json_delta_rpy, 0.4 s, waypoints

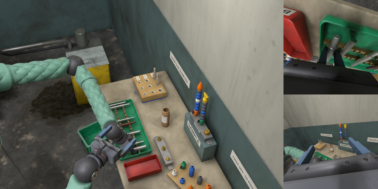R 768 -46 422, 57 82 -7, 82 -57 2, 110. L 800 161 29, 46 9 -88, -29 95 -5, 20. Base. Camera 861 -854 1459, -1 71 -71, 100 -1 -2

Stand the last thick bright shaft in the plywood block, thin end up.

{"right": {"position": {"x": 0.4, "y": 0.0, "z": -0.3}, "rotation": {"roll": -0.1, "pitch": 0.1, "yaw": 0.0}}, "left": {"position": {"x": 1.1, "y": 0.3, "z": 6.2}, "grip": 0.00}, "base": {"forward": 0.0, "left": -0.1, "turn_left": 0.0}}
